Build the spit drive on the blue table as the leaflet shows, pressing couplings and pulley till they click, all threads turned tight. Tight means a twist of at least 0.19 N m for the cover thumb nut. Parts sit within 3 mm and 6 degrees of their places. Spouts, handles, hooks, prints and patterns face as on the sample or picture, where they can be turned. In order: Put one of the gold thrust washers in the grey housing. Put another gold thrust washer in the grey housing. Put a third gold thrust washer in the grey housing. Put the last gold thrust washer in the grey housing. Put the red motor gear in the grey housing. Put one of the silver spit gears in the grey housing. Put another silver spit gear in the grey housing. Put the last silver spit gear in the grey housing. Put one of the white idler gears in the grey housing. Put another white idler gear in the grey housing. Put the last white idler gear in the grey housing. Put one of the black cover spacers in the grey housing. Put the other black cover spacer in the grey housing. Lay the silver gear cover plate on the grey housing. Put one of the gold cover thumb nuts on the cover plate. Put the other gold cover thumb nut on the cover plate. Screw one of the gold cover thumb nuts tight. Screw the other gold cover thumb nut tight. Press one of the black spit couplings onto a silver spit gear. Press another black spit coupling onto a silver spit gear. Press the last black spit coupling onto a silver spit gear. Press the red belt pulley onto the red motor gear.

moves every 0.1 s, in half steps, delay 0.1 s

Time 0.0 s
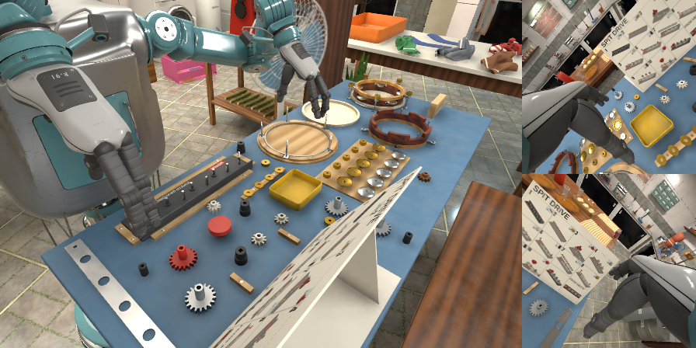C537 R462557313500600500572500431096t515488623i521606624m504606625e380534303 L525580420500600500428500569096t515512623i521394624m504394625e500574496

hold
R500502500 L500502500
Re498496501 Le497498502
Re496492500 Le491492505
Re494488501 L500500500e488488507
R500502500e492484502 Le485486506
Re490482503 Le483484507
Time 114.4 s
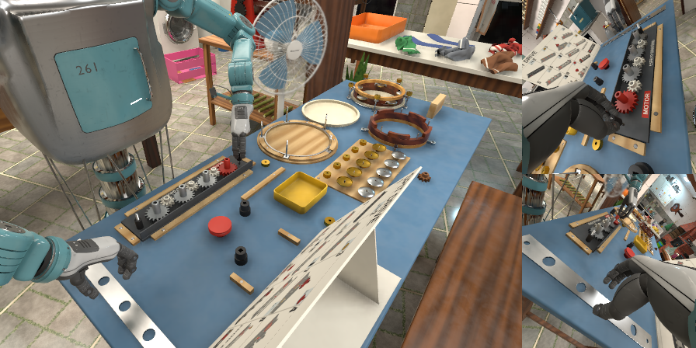C537 R431629334500600500567500574044t515517625i524576626m507576626e357547326 L488628441501600498492502600006t515465624i524442625m506444625e484567537

L500510500
L500510500
L500512500
L500510500t501494498i499505499m500502499
Lt500499500i500501500m500501500
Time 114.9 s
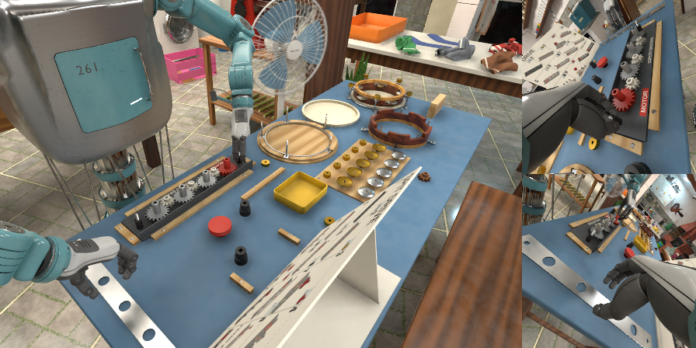C537 R431629334500600500567500574044t515517625i524576626m507576626e357547326 L488630441500600498492502600006t515465624i524442625m506444625e484568536

L500502500500502500500t500501500i500499500m500499500
Lt500501500i500499500m500498500
Lt500502500i500498500m500498500
Lt500502500i500498500m500497500
hold
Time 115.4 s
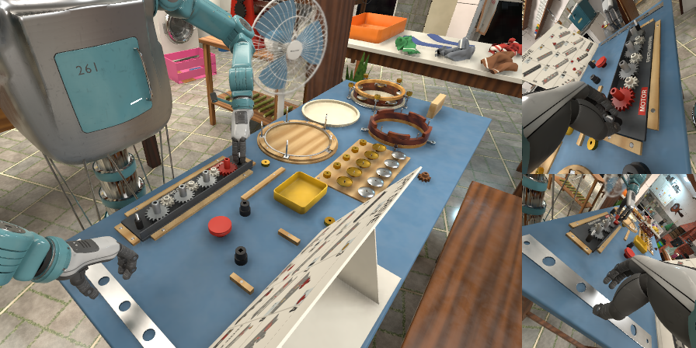C537 R431629334500600500567500574044t515517625i524576626m507576626e357547326 L488631441501600498493502600011t514467624i524440625m506442626e483569536

Lm500496500
Lt501500500
Li500499500
L500486500
L500470500
L500460500
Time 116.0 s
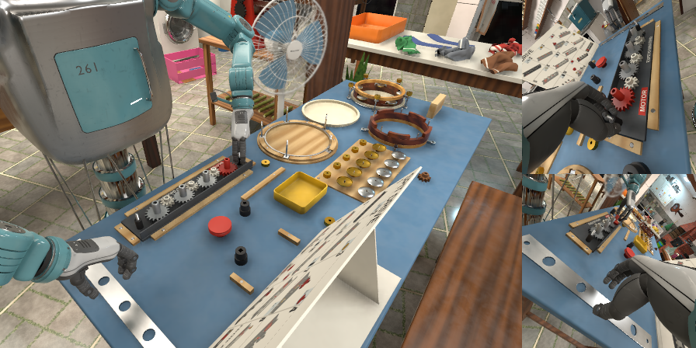C537 R431629334500600500567500574044t515517625i524576626m507576626e357547326 L488629441500600498493502600015t515468624i524438625m506438626e484567537

L500460500
L500472500
L500488500t500501500
hold
L500500500
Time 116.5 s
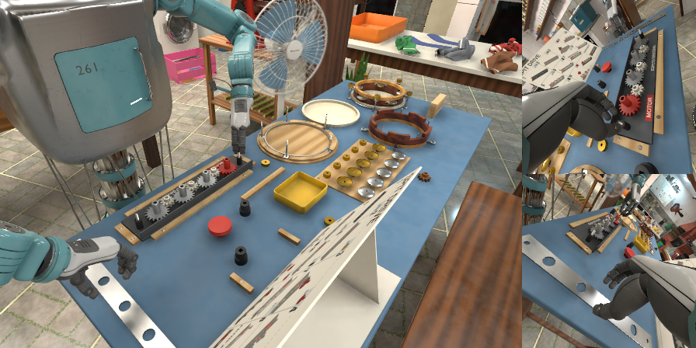C537 R431629334500600500567500574044t515517625i524576626m507576626e357547326 L488622441500600498493502600016t515469624i524438625m506438626e486564537

hold
Li499499500
Lt500506502i499491502m500505496
Lt500520503i498476503m499516481
Lt500534500i495465500m500518465
Lt500536497i495467496m501513461
Li494479495m501503473
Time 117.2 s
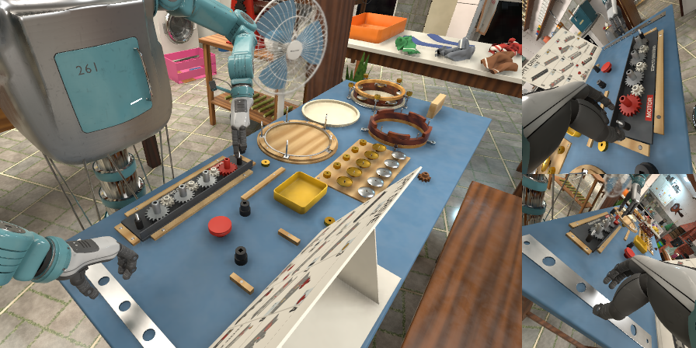C537 R431629334500600500567500574044t515517625i524576626m507576626e357547326 L488622441500600498493502600046t515494626i521409628m506456598e486564537

Lm500501486
Li497497499m500501494
Lm500500495
Lt500496501i499504501
R500496500 L498490497500502500500t500490501i499514502m500499498
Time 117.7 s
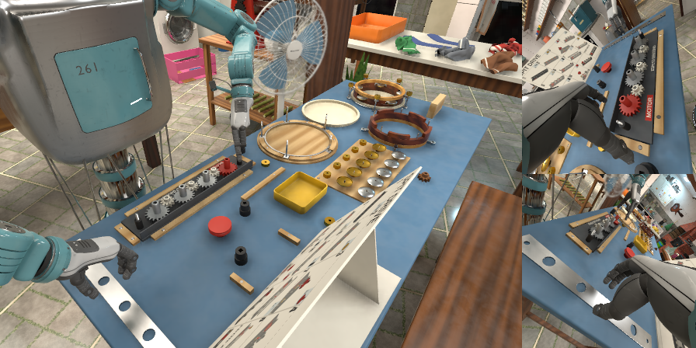C537 R431629334500600500567500574044t515517625i524576626m507576626e357547326 L488622441500600498493502600071t515512623i515394624m506457575e486564537

R500490500 L493474492500504500500t500487501i500517498
L475466475500508500500t500488499i500514495
R499502498 L450468453500514500500t500490494i500511487
R499506498 L433476435500518500500t500489486i501511485
R499506498 L425482428500520500500t501489484i500504492
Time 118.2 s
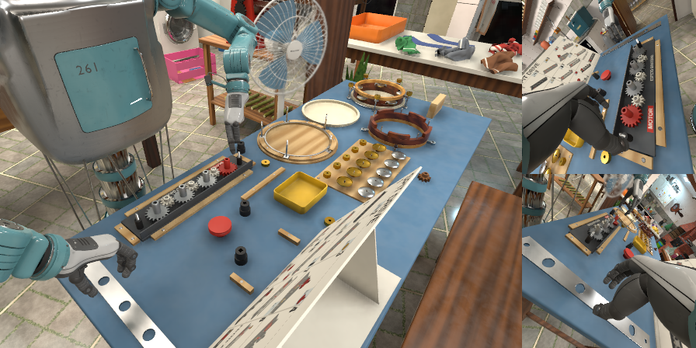C537 R431628334500600500567500574044t515517625i524576626m507576626e356547326 L480616434500600498501502600041t515493621i515418616m506457574e487572529

L423488424500520500500t500496491i501503495
L423492424500520500500t500495494i500502498
L421496425501520502500t499499500i500502499m500500499
L421496425503522501500t500500499i500499499m500499500
L422496423500522500500t500500499i500502499
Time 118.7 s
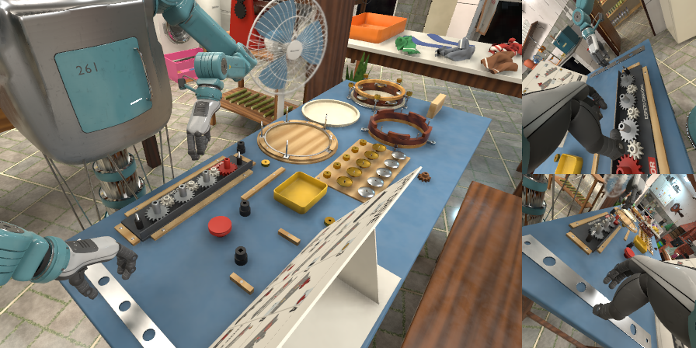C537 R431629334500600500567500574044t515517625i524576626m507576626e356547326 L462614416500600498517502599029t515484608i516423608m506457574e486585507

L422498423500520500500t501496499i501505498m500500499
L421500425500520500500t501498499i500501500m500501500
L421500425500520500500
L423502424500520500500m500500501
L423504424500520500500
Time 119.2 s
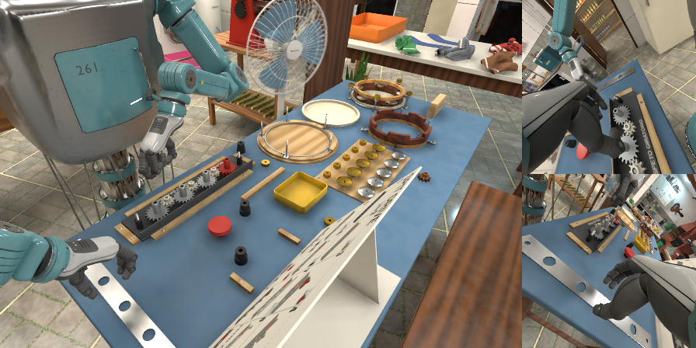C537 R431629334500600500567500574044t515517625i524576626m507576626e356547326 L439613394500600500537500593027t516482607i516424607m506457574e477591474

L423506424498520501500
L423506424498520501500
L421510425500520500500e457480416
Re503494498 L421512425500520500500e471462413
L424520426498520501500e481446414
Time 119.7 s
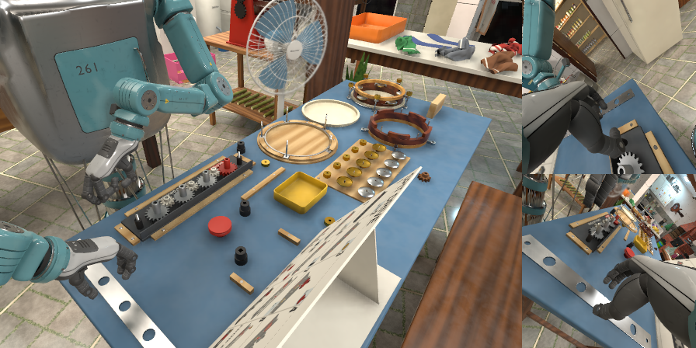C537 R431629334500600500567500574044t515517625i524576626m507576626e357547326 L418616374500600501554499584027t516482607i516424608m506457575e466586450

L427530429498520501500e479438418
L442542443498518501500e474446434
L462552462498514501500e477462456
L482548480499508503500e485482478
L496536493
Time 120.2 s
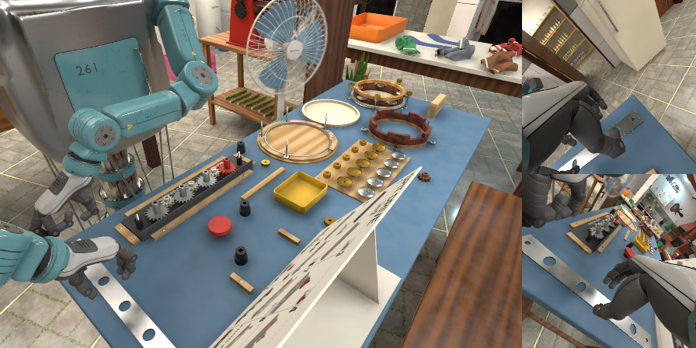C537 R431629334500600500567500574044t515517625i524576626m507576626e357546326 L403626360501600500567499575027t516483607i516424608m506457575e460574435

L502520499
L501510502500500500500
hold
L500502500
hold
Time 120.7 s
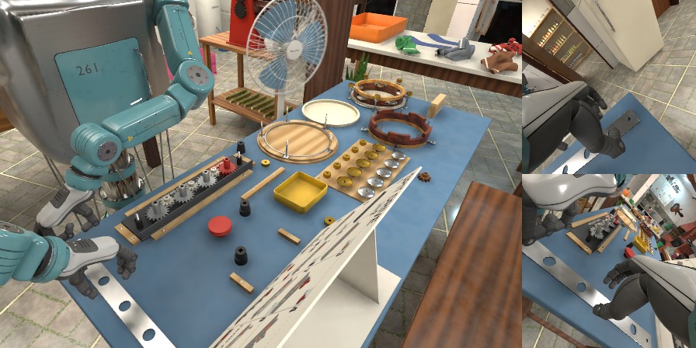C537 R431629334500600500567500574044t515517625i524576626m507576626e357546326 L403629359500600500567500574027t516483607i516424608m506457575e460575436

hold
R501508502 L500508500
R501516502 L500516500
R500526500 L500524500
R500528500 L500530500
R500526500 L500534500
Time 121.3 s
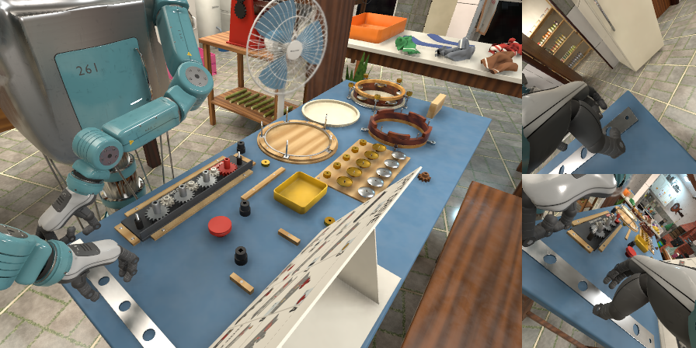C537 R431633334500600501567500574044t515517625i524576626m507576626e358549327 L403633359500600500567500574027t516483607i516424608m506457575e458577436

R500518500 L500532500
R500510500 L500526500
R500506500 L500518500
L500510500
Rt499500499 L500506500
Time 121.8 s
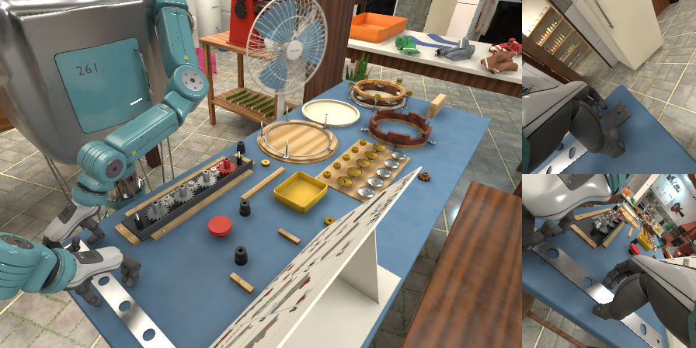C537 R431636334500600500567500574044t516517625i524576626m507576626e359551327 L403640359500600500567500574027t516483607i516424608m506457575e456578437

L500504500
hold
R500504500
Rm499500500
Li500499500
hold
Rt499501500m500501500 L500502500
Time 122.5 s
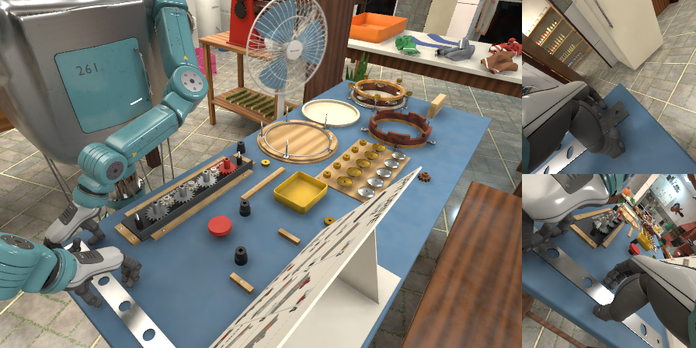C537 R431636334500600501567500574044t515517624i524576626m506576625e359551327 L403641359500600500567500574027t516482606i516424607m506457575e455579437

L500504500
Lt499500499
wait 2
R500502500m501501500 L500502500t501495500i501505501
R500500500 L500500500
hold
Li500505500
Rt501500500i500500499m500499500 Lt500499500i500505500
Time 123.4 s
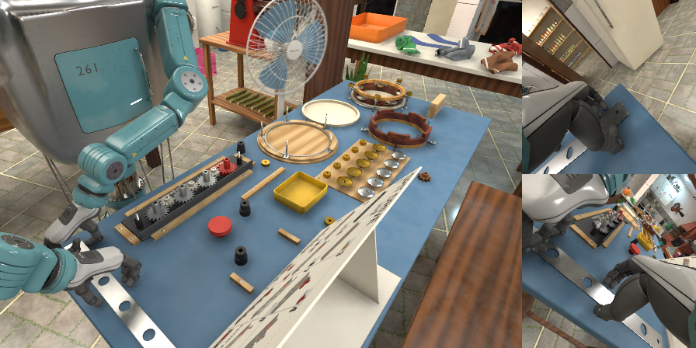C537 R431636334500600501567500574044t514518624i524576626m507577625e359551327 L403641359500600500567500574020t517478606i517428608m506457575e455579437

Lt500499500i500505500
Lt500501499i501503499
Ri500500501 Lt500498499i501503499m500500498
Lt500496499i501504499m500500497
Li500505499
L500500500t500496499m500500497
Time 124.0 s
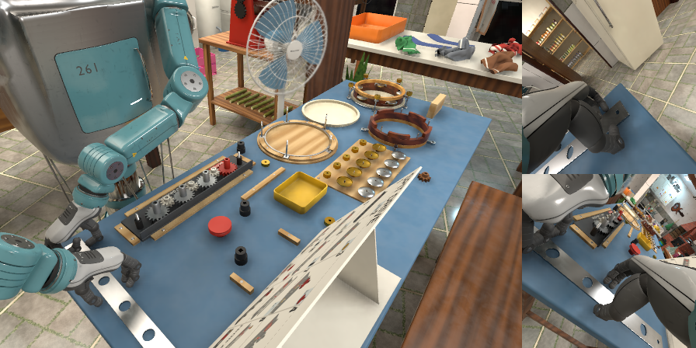C537 R431636334500600500567500574043t515518624i524576626m507576625e359551327 L403640359500600500567500574019t517477607i517431608m506457572e455579437

L502498499t500495499i501507498m500500497
L502494499t500495498i501507497
L500490500t500494498i501508497m500500498
Ri500500499 L499486498
Rt500502500i500496499m500497500 L499486498t501493497i502509496m500499498
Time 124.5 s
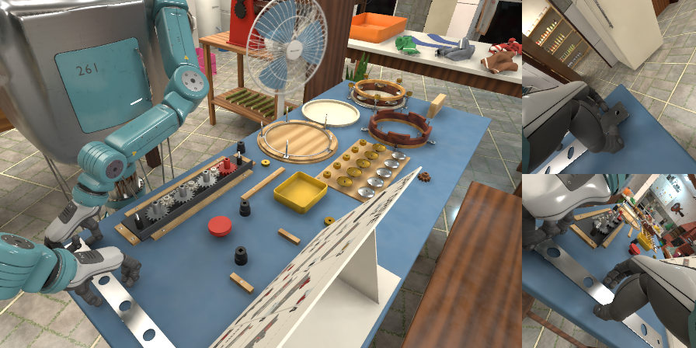C537 R431636334500600501567500574043t515518624i524576626m507576625e359551327 L403639359500600500567500574018t517477607i517431608m506456569e456578437

Rt500504500i500495500m500495500 L500488500
Rt500504500 L500490500t501492497i502510496m500500498
Rt500504500i500496500m500495500 L500494500t500491496
Rt500504500i500495500m500495500
Ri500499500m499500500 Lt500490496i501511495m500499498
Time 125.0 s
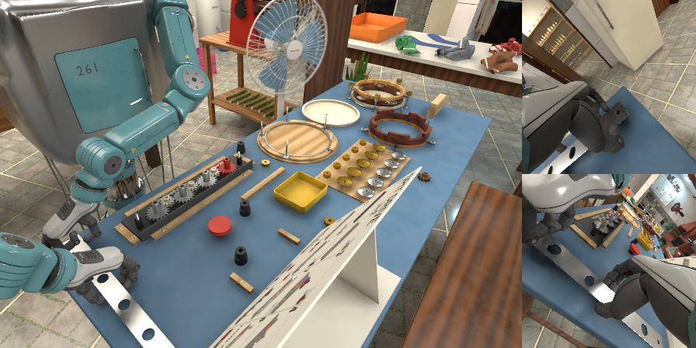C537 R431636334500600500567500574033t515522624i524570626m507570625e359551327 L403637359500600500567500574018t517477607i518431608m506456566e457578437

Ri500498500m499499500
Rt501512498i499495499m499495498 Lt501489495i502513494
Rt501520495i499490497m500490496
Rt502521494i499489497m500490496 Lt501488495m500500499
Rt502522494i499488497m500488497
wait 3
Rt502530490i498484496m499485494 Lt500494498i501507497
Rt503532488i498483495m499484493 Lt499500500i500501500
Rt503533488i497482495m499483493 Lt500501500i500499500
Lt500502500i500498500
Lt500503500i500497500
L500500500t499507500i499492499m500501504
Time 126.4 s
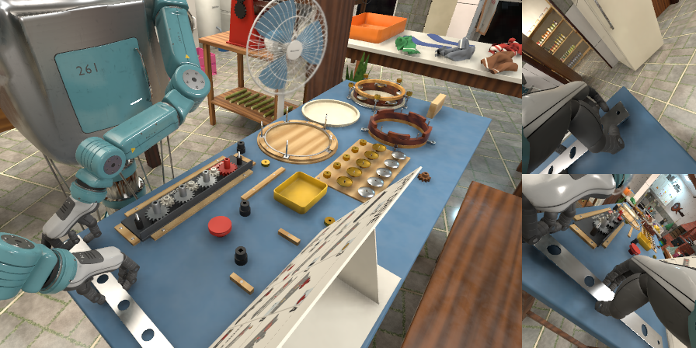C537 R431636334500600500567500574030t515524624i524569625m506569625e359551327 L403637359500600500567500574020t517478607i517430608m506455564e457578437

Lt499504499m500501507
Lm500501507
Lm500500506
Lm500500504
L500492500
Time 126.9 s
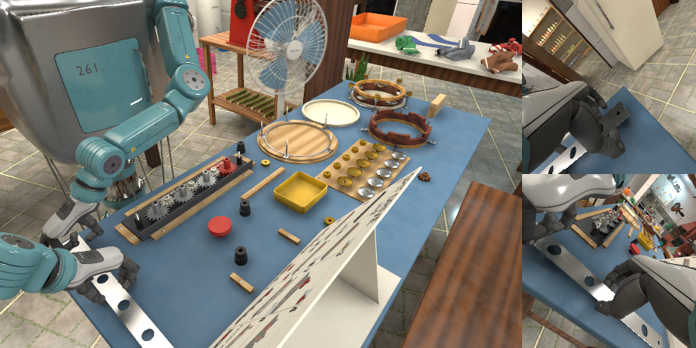C537 R431636334500600500567500574030t515524624i523569625m506569625e359551327 L403637359500600500567500574028t516483607i516423608m506456571e457578437

L500476500
L505452502500496500500
L513428506500492500500
L532420516500486500500e558474509
L560428528500480500500i500501500e582464518
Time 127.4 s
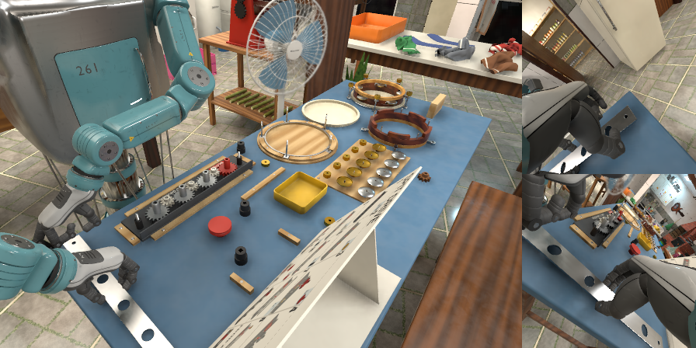C537 R431636334500600501567500574030t515524624i523569625m506569625e359551327 L405625360500600500564500577028t516483607i516423608m506456574e464574437

R500492500500502500500 L581444537500478500500e589468535
R500480500500506500500 L589458544500478500500e581482549
R504460507499514498500 L592466544501476502500e572490558
R508442518499524498500 L595474545503476501500
R513434534498534501500 L597478546502478499500
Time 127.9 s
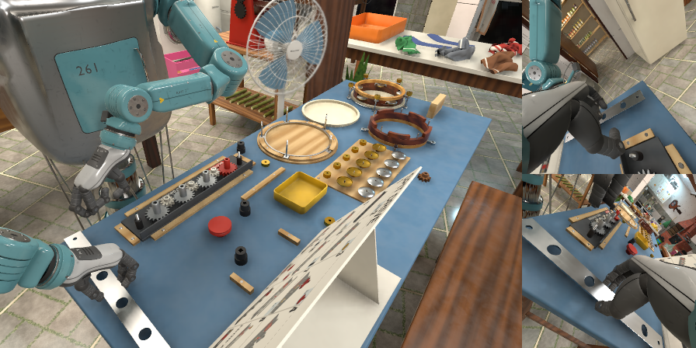C537 R431632335500600500571500571030t515524624i523569625m506569625e357548326 L424613369500600499549501587028t516483607i516423608m506456574e482569447

R518440547498538501500e484446493 L597482546502478499500e550500573
R523452556500538500500e499448494 L595484545502478499500e543502572
R522462559502536499500 L586488543500478500500e539496568
R521470562502534499500e512478498 L583490540500480500500e535490565
R523474565502534499500e512504500 L585490539500480500500
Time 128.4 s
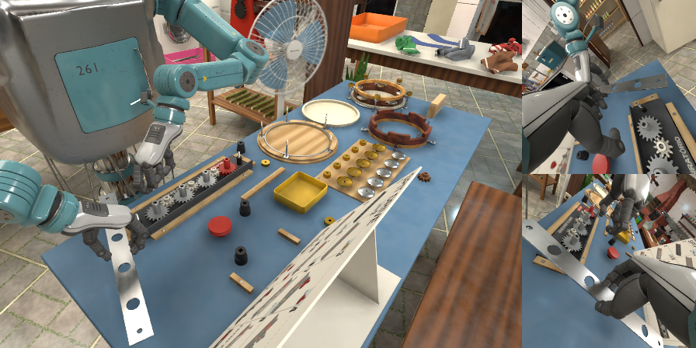C537 R436619347500600499589501545030t515524624i523569626m506568625e354536325 L449608381500600500530500595028t516483607i516423608m506456574e495569465

R526478566500534500500 L588490542502480499500
R528480569500538500500 L592490544502478499500
R529480571499540498500 L595490545500478500500
R530482573499540498500 L597492546500478500500
R531486574499540498500 L600494547500476500500
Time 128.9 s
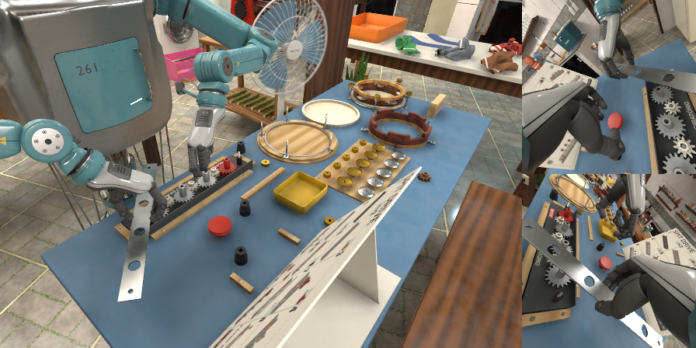C537 R443613366500600499599500511030t515524624i523569626m506569625e363544326 L475605394500600500509500600028t516483607i516423608m506456574e503564487

R531488574499540498500 L600494547500476500500
R531490574499540498500e596540531 L596496547502478499500
R529492575500540500500e603538540 L585496541502480499500
R529494575500540500500t502533488m500484494e606540553 L573496535500482500500
R529498575500538500500e602542566 L553498525500488500500
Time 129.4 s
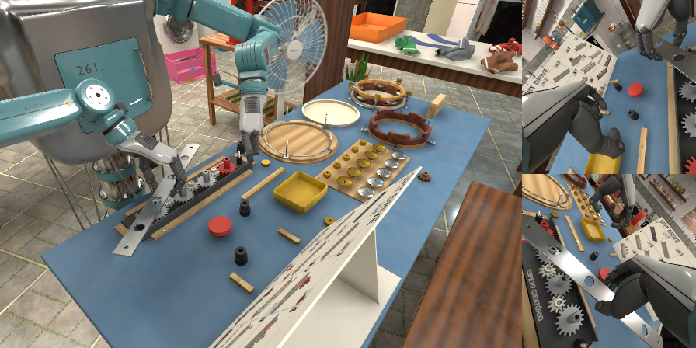C537 R451611386500600498597500476030t515524624i523569626m506569625e388555335 L500604405500600500489500599028t516483607i516423608m506456574e505559502

R529502575498538501500e603532575 L531500514500492500500
R528508574498540501500e594530585 L514500508
R526516570497538499500e578534589 L506500503
R521528557499534498500e553538578
R513538539500526500500e529536559
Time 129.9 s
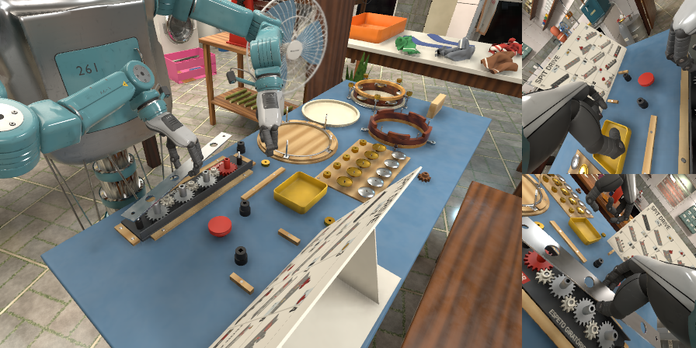C537 R459614405499600497583499444030t514524624i523568625m507569625e409564356 L506604408500600500484500599028t516483607i516423608m506456574e505558504

R505536518500516500500e510526534
R500526504e501514513
R500516500e498506504
Rt505533488
hold
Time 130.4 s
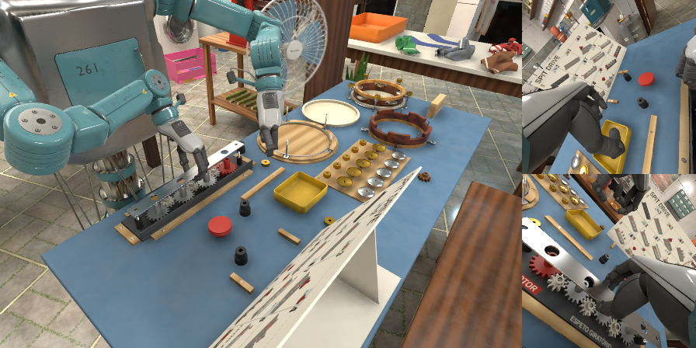C537 R460621409499600497576499436030t514524624i523568625m507569625e410568360 L506604408500600500484500599028t516483607i516423608m506456574e505558504

hold
hold
hold
R500498500
hold
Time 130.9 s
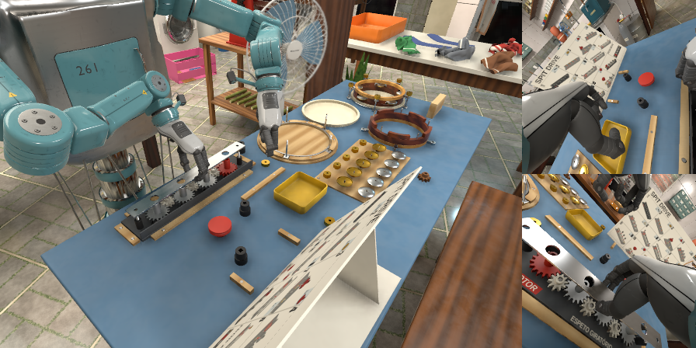C537 R460621409499600497577499436030t515524624i523568626m507569625e410568360 L506604408500600500484500599028t516483607i516423608m506456574e505558504

hold
R500506500498504501500
R502512499498506501500
R502512499498504501500
hold
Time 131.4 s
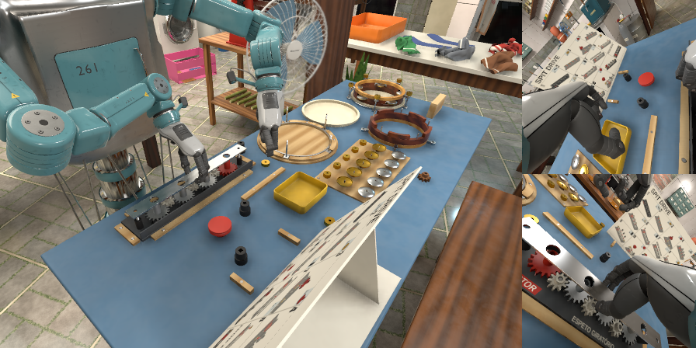C537 R460623409498600496575499434030t515524624i523568626m507569625e410570361 L506604408500600500484500599028t516483607i516423608m506456574e505558504

R500500500
hold
hold
hold
hold
hold
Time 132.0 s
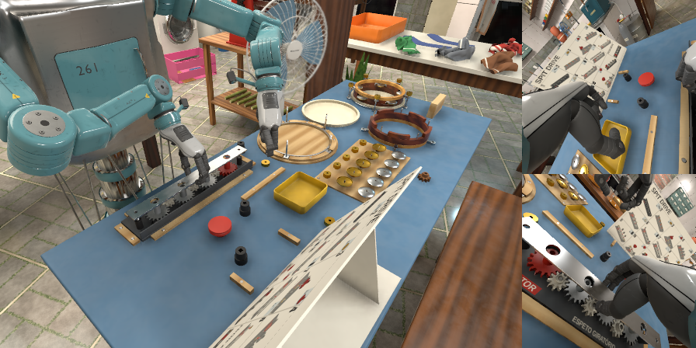C537 R460624409498600496575499434030t515524624i523568626m507569625e410570361 L506604408500600500484500599028t516483607i516423608m506456574e505558504

R500500500
R500502500
R500504500
R500504500
R500506500
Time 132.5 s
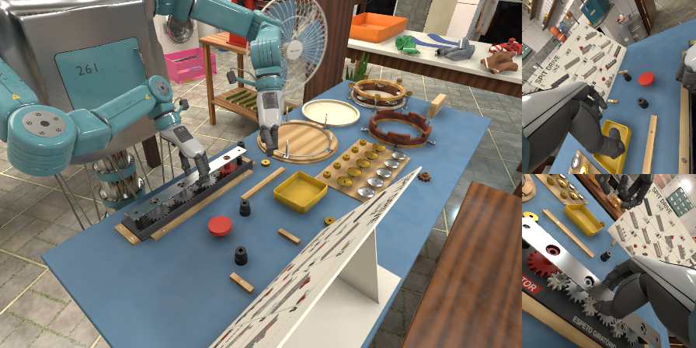C537 R460625408498600496575499434030t515524624i523568626m507569625e410570362 L506604408500600500484500599028t516483607i516423608m506456574e505558504

R500508500t505534487m498483493
R498508501
R498508501
R500508500
R500506500
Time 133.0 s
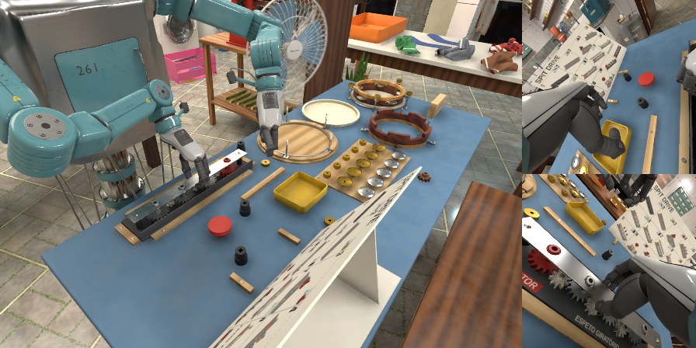C537 R460627409498600496575499434030t515524624i523569626m506569625e409571362 L506604408500600500484500599028t516483607i516423608m506456574e505558504

R500502500
hold
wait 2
R500498500500502500500
hold
hold
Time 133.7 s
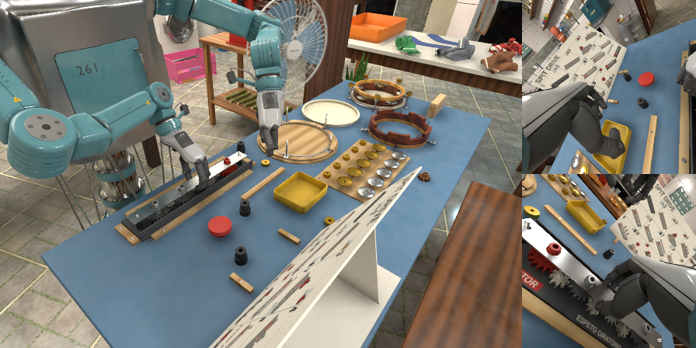C537 R460628409498600496575499433030t515524624i523569626m506569625e409572362 L506604408500600500484500599028t516483607i516423608m506456574e505558504

R500500500t502518496i499491498m500491497
Rt501500500i500500501m500499500
Rt500499500i500501500m500501500
Rt500499500i500501500m500502500
Rt500499499i500502499
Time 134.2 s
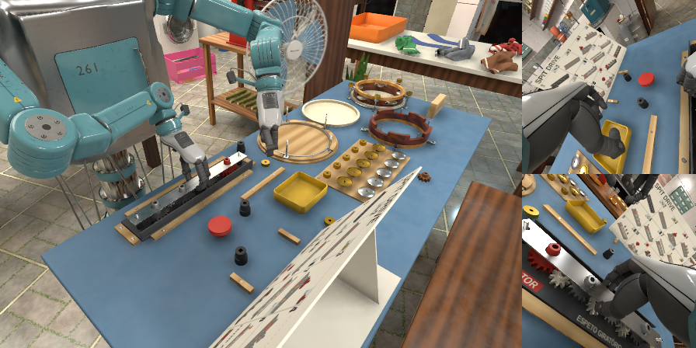C537 R460628409498600496574499433033t515522625i523570626m506570626e409572362 L506604408500600500484500599028t516483607i516423608m506456574e505558504

Rt500498500i500503500m500502500
Rt500493500i500507500m500507500
Rt500495500i500505499m500505499
Ri500503499
Ri500501500
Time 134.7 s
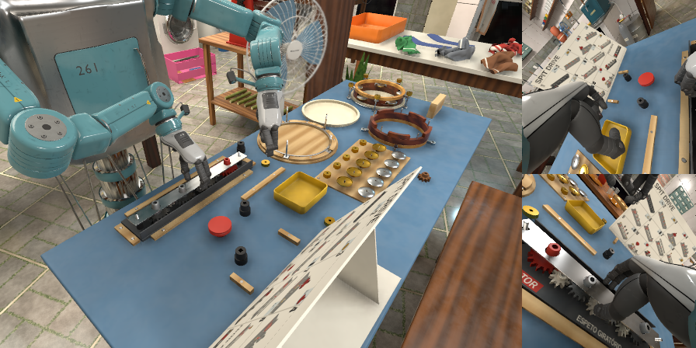C537 R460628409498600496574499433044t515517624i523576626m506576626e409572362 L506604408500600500484500599028t516483607i516423608m506456574e505558504

hold
Rt500501500
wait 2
Lt500501501i500499502m500500501
Lt502505508i500493510m500499512
Lt503513515i502482516m499486535
Lt499523515i505477514m499463547
Lt500523508i507481506m501443537
